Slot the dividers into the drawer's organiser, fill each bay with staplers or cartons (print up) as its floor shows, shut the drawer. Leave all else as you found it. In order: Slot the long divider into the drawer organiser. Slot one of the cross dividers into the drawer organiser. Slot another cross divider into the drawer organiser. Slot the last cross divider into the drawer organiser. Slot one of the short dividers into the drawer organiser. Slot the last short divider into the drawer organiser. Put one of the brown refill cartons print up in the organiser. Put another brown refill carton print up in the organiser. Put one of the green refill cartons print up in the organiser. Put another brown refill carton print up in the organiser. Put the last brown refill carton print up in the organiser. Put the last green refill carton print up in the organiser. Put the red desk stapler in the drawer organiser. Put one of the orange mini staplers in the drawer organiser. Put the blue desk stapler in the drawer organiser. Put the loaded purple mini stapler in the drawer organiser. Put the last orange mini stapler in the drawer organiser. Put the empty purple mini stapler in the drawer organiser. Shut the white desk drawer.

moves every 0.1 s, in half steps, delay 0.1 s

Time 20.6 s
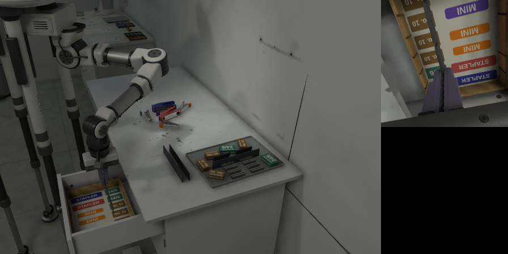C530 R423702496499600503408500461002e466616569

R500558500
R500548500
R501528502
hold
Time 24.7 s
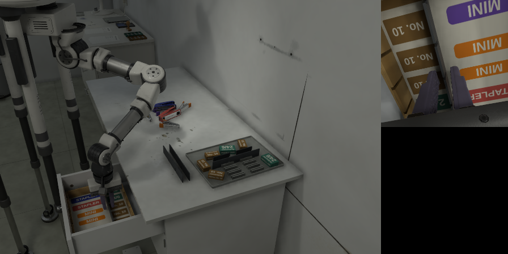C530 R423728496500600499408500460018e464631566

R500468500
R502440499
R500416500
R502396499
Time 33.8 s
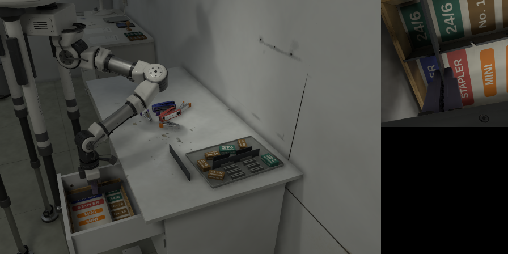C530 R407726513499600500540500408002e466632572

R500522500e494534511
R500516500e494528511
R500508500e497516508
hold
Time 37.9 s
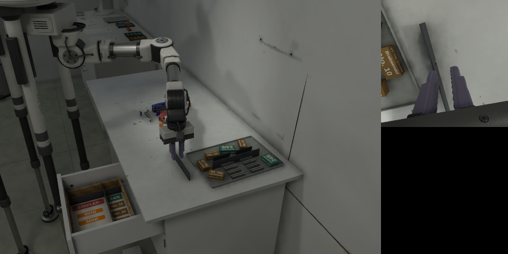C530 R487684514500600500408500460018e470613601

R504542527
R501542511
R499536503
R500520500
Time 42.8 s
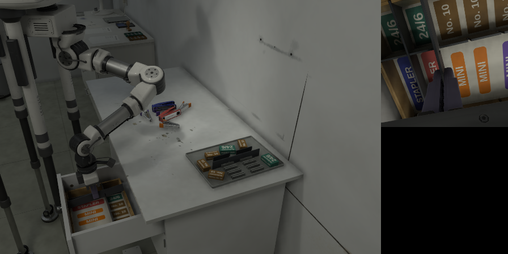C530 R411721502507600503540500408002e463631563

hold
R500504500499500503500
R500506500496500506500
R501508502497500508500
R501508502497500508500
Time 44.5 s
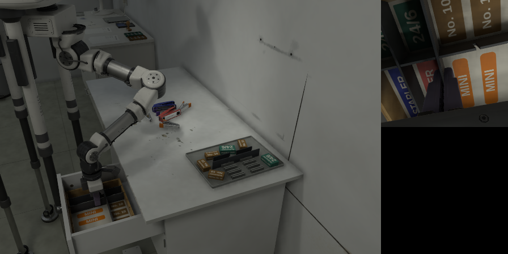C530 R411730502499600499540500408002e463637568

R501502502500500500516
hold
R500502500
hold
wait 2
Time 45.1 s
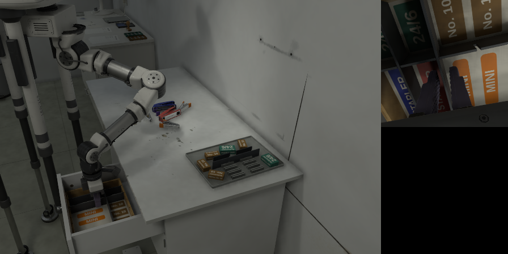C530 R411730502499600499540500408018e463637568

R500488500
R500470500
R500444500
R500422500
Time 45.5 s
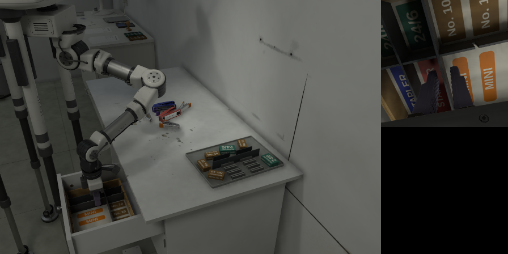C530 R411727502499600499540500408018e464635568

R502404499
R502390499
R510386502
R524392504
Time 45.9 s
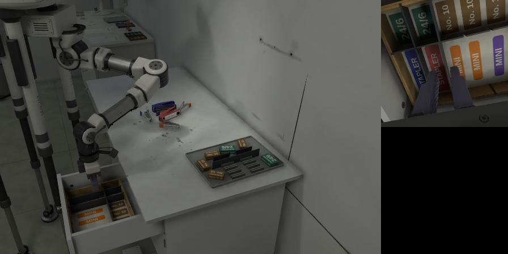C530 R411707502499600499540499408018e466625570

R539410508503516501500
R553436509503544503500
R565460512503566505500
R577476515503576505500
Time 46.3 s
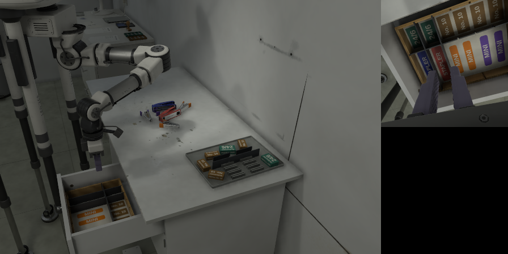C530 R419688504499600500525501403018e469613578

R588486519503578505500
R595494520503580505500
R601496519503580505500
R607496521503580505500
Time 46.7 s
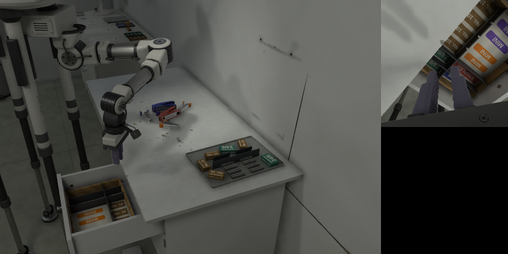C530 R437684508495600504469502405018e470610589

R612496523502580504500
R617496523502578504500
R612498523502576504500
R600498522503574503500
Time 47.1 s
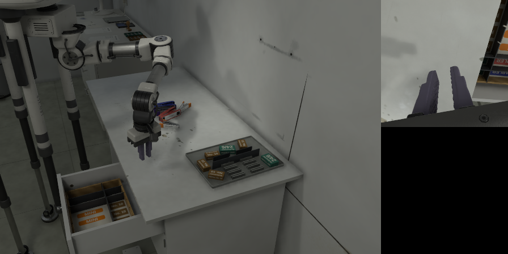C530 R461683513495600508421501438018e470610597

R591496520504574500500
R587496517505576497500
R586498515505580497500
R589498516505580497500
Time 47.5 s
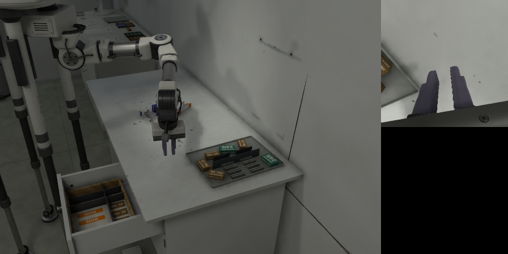C530 R482682517500599512401501489018e470609598

R592496517505580497500
R593496516505580497500
R595496515505582497500
R598496516505582497500
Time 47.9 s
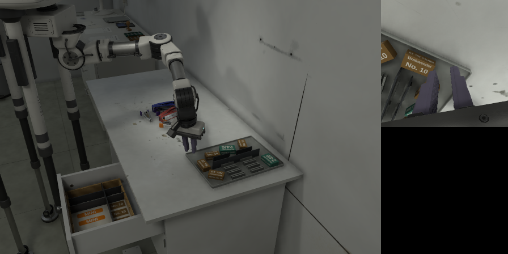C530 R501682520509599513412502547018e470608598

R592496517505574497500
R579498514505564497500
R554498508504544498500
R523500503502520499500
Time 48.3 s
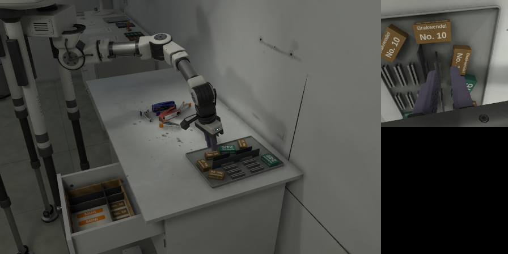C530 R521681524517598510449500586018e470609597

R504500500
hold
hold
R526506499497500508500
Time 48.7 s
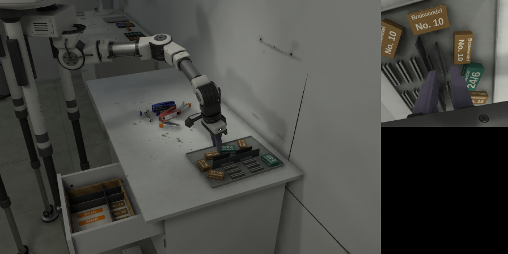C530 R524681524519598509457500590018e470609597

R555512499492500517500
R563516497491500519500
R561516498491500519500
R554520497492500517500
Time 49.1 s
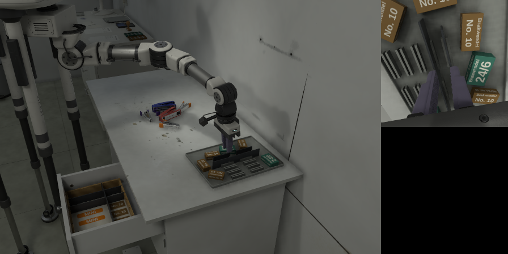C530 R535683524507600504457499590018e470614590

R539534499494500511500
R522542499
R509542500498500501500
R504532500
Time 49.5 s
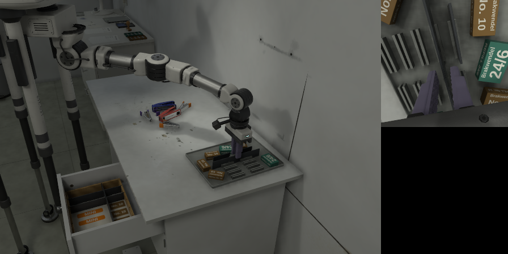C530 R542691524499600500457500590018e468621574

R503518501
hold
hold
R500500500502500499482
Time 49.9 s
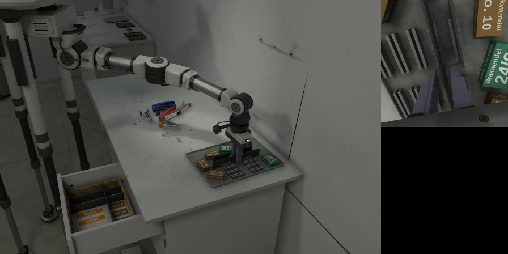C530 R542694524499600500457500590018e467624572

hold
hold
hold
hold
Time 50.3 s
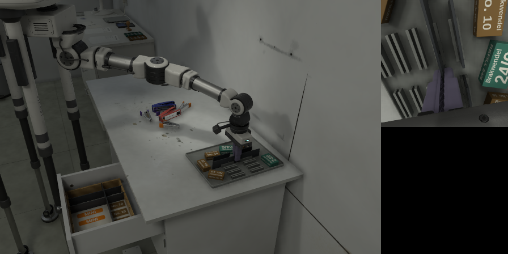C530 R542694524500600500457499590003e467624571

hold
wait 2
R500476500
R499450498
R495422498
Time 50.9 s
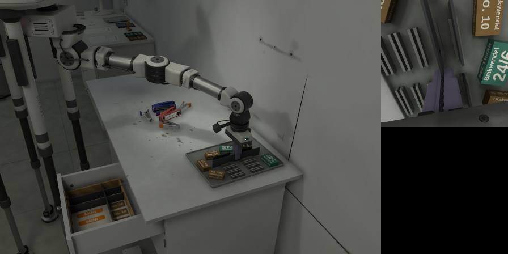C530 R542691524500600501457499590002e467623572

R485412496498496501500
R456432485498470501500
R424464473498440501500
R402486464498424501500
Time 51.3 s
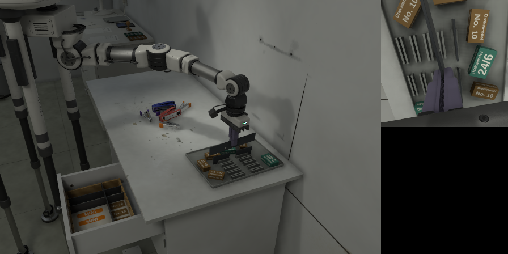C530 R536675522500600500444500583002e469614581

R389496461498418501500
R384500459498416501500
R384502459498416501500
R385500461496414502500e500492515
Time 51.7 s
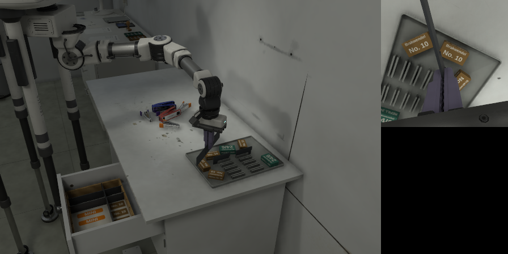C530 R512674513501600499407501536002e470609593

R384500459496414502500
R384500459498416501500
R384500459498416501500
R384500459498416501500
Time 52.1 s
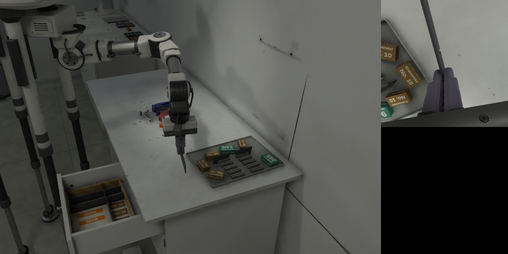C530 R487674505501600498403501474002e470606594

R385500461498416501500
R387500460500414500500
R387498460499414498500
R385498461499416498500
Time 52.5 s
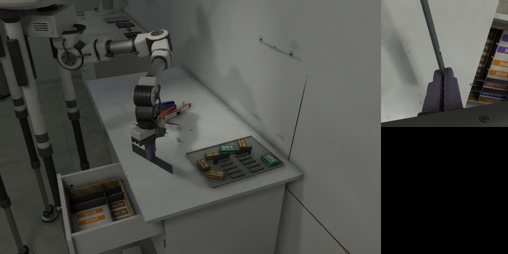C530 R462674496503600499437501422002e469602587

R386498462498416501500
R385500461498414501500
R388500462500414500500
R393506464499418498500
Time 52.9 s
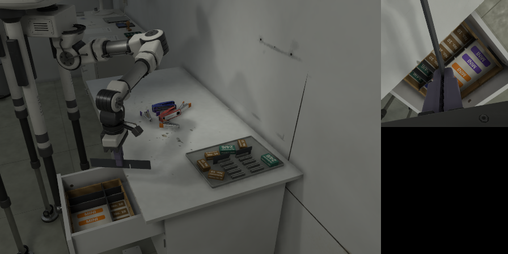C530 R437674488504600500495500400002e466598573

R406520468499422498500
R437558478500450500500
R471596489500480500500
R492618497
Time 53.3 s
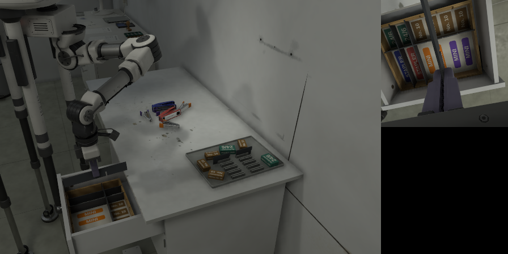C530 R420683482504600503539501408002e460599557

R498622501498500501500
R501616502
R503604501
R501580502
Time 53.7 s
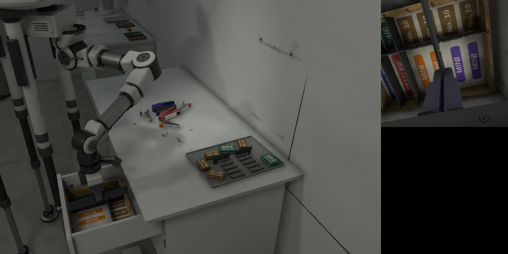C530 R420708482504600502540501408002e460613553

R501556502
R502530499
hold
hold
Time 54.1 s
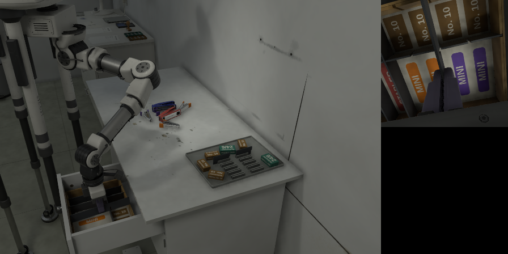C530 R420719482504600502540500408002e459621551

hold
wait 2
R498508501
R498514501499500498500
R496512500
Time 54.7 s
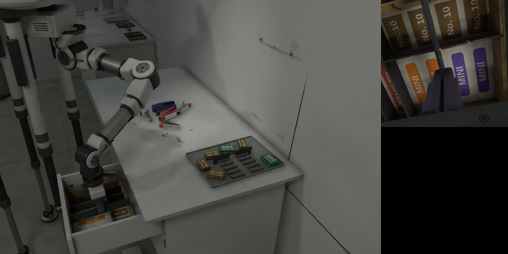C530 R420720482504600502540500408002e459621551

R495504498
R497502497501500497500
R497504499
R497504499501500497500
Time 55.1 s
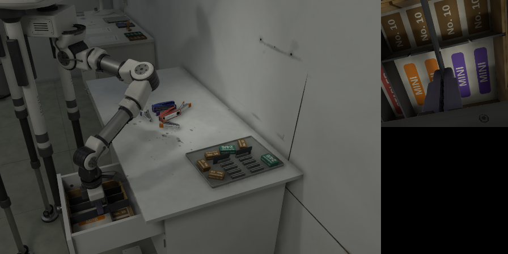C530 R419721482506600502540499408002e458622550

hold
R500500500
hold
hold
R500502500500500504500
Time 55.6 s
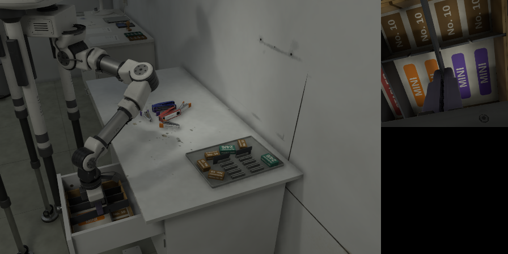C530 R419721482507600502540499408002e457622549

R500504500499500507500
R500508500497500508500
R500508500497500508500
R502506499
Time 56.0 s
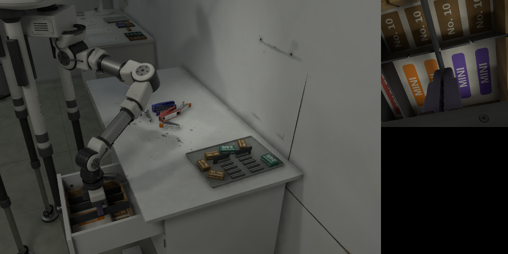C530 R419723482502600501540500408002e458623551

R500502500498500501500
hold
hold
R503510501501500502500
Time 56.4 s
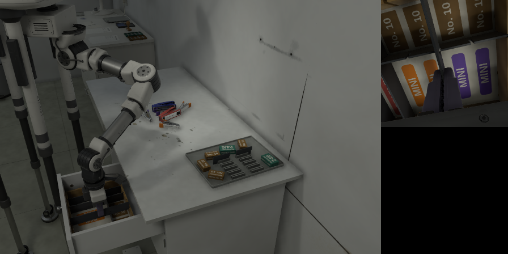C530 R419723482501600500540500408002e459624552

R505522502499500503500
R503526503
R503526501
R501520502
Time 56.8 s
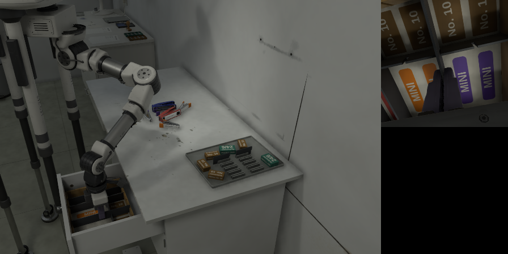C530 R420727482499600499540500408002e459627552

R501516502
hold
hold
R500506500500500500516
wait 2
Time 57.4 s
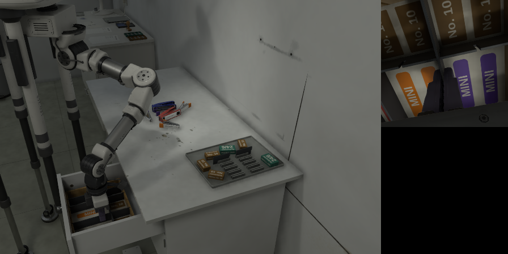C530 R420730482499600499540500408002e458629552

hold
hold
hold
R500494500
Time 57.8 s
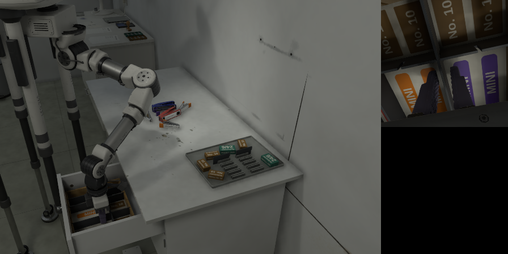C530 R420730482499600499540500408018e458629552

R500476500
R500454500
R500428500
R502408499
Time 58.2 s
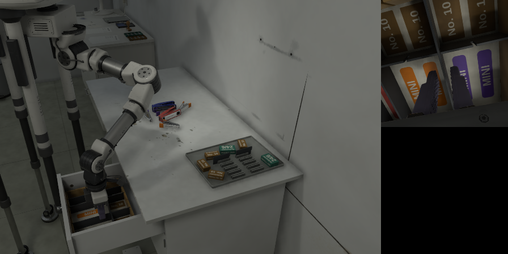C530 R420723482499600499540500408018e459626553

R502390499
R504380500
R523382507
R545394517501500502500
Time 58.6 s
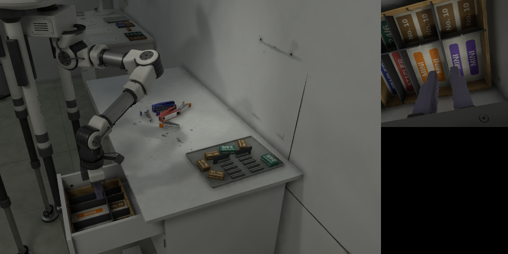C530 R421699482500600499540499408018e462613557

R574422527500498504500
R598450536499498507500
R611476541499498507500
R614490542498500505500
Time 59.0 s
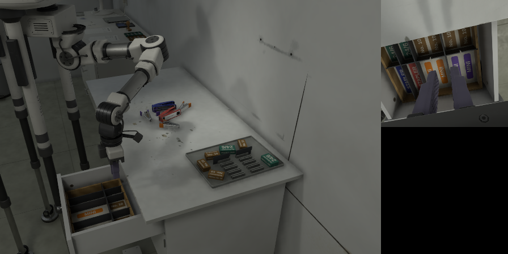C530 R438684489496600498541500409018e466603571

R617498543498500505500
R617498543498498505500
R617498543498498505500
R615496544498500505500
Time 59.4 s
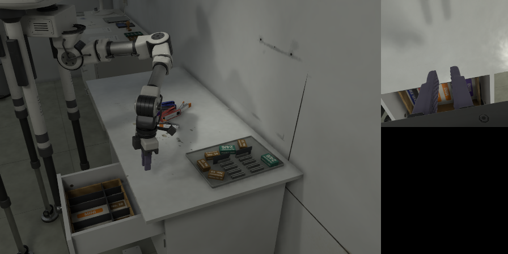C530 R463683498492600496541500409018e469605587

R617496543498500505500
R615496544498498505500
R615498544497498503500
R617496543497500503500
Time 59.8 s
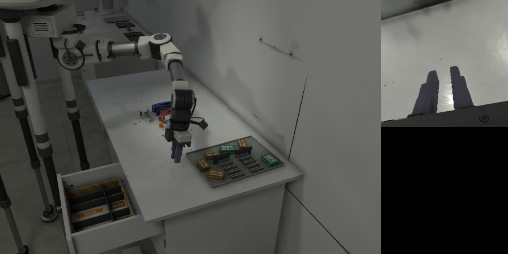C530 R489682508487599494542500409018e470608595

R616496541498500505500
R614496542498498505500
R615496544499498503500
R612496543499498503500
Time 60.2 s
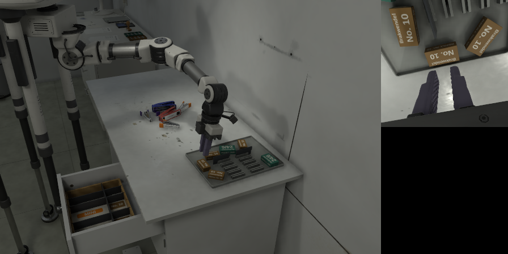C530 R514681517483598492543500410018e470611594

R597498534499500503500
R576498527499500503500
R542498514
R515498504
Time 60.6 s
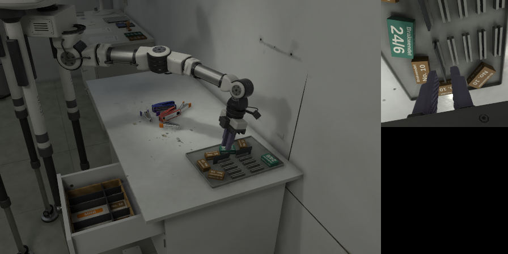C530 R533681525480598491543500410018e469616581

hold
hold
R492516502500500500500
R483532506
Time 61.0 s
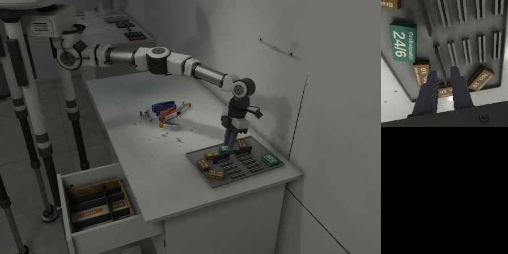C530 R533681525481598491543500410018e469616578

R485542507501500502500
R495542503
R499536498
R500530500
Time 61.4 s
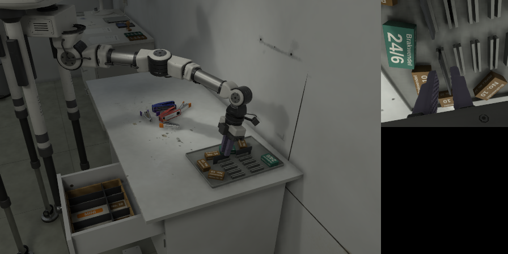C530 R531689526480598492543501410018e469620582

R501518502
hold
hold
R500498500500500500482
R500500500
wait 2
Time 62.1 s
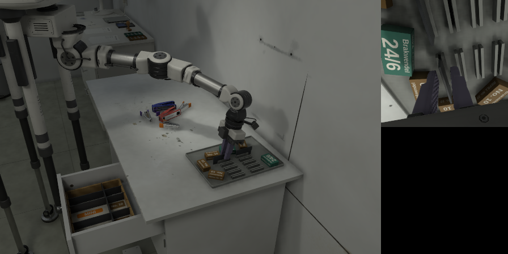C530 R531692526480598492543501410018e469622581

hold
hold
hold
hold
